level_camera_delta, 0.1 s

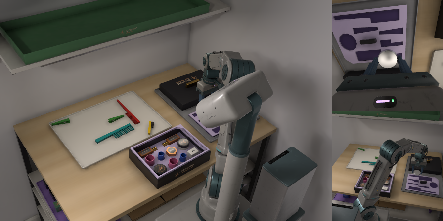R 236 1063 1372, 0 100 0, -82 0 -57, 56. Base. Camera 1145, 3 63 77, 100 -4 0

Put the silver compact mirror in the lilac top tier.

R566497517500500500490 B500500500
